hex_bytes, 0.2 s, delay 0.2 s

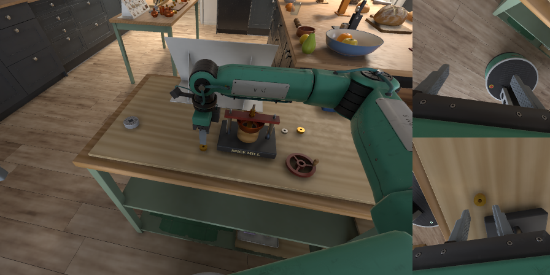R -4 447 437, 0 100 0, 20 0 98, 40. L -489 337 205, 0 100 0, 98 0 21, 110. Base. Camera 528, 0 72 69, 100 0 0

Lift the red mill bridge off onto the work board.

6B58A6623800800800994800800800800800800000800800800
